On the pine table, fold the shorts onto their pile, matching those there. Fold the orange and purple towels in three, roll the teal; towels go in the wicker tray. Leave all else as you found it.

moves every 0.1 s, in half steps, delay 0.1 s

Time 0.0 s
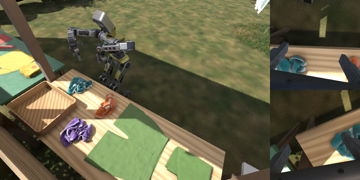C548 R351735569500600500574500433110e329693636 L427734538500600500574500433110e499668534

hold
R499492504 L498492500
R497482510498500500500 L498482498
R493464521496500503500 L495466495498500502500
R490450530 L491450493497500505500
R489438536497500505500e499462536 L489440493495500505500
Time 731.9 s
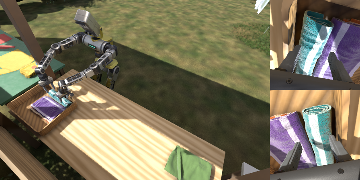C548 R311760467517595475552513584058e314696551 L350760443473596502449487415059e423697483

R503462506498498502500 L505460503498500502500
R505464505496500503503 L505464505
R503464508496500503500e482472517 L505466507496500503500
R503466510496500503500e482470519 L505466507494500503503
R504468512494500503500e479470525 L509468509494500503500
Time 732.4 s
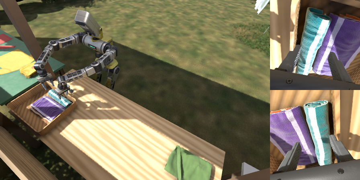C548 R312748469515595472551517584061e308688556 L351749445471596499449483416059e430688480

R504470516494500503500 L514470510494502503500
R503468520494500503500 L516468512494502503500
R505468522494500503500 L518468514496500503500
R505470524494500503500 L520470515496500503500
R504472528496500503503 L520472515495500505500
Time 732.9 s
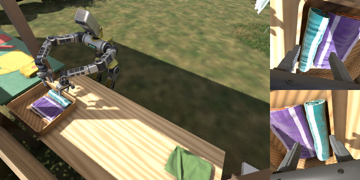C548 R313740473512594467551523583061e302682564 L355740448468595494449478417062e440682478

R504474528496500503500 L523474517495500505500
R504478526496500503500 L521478517496500503500
R503484520496498503500 L516482512496500501500
R502488516 L511488509498500500500
R501494508498500500500 L507494505
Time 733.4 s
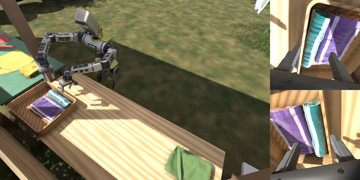C548 R314734480510593464550527582064e298678572 L360735452466593490450473418062e448678478

hold
hold
hold
hold
hold
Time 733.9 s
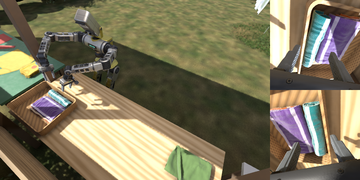C548 R314734481510592463550528582064e298678572 L361734452466593490450473418062e449678478

hold
hold
hold
hold
hold
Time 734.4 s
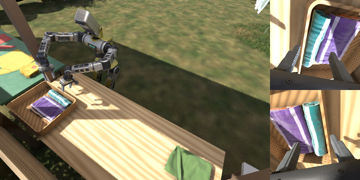C548 R314734481510592463550528582064e298678572 L361734452466593490450473418062e449678478

done
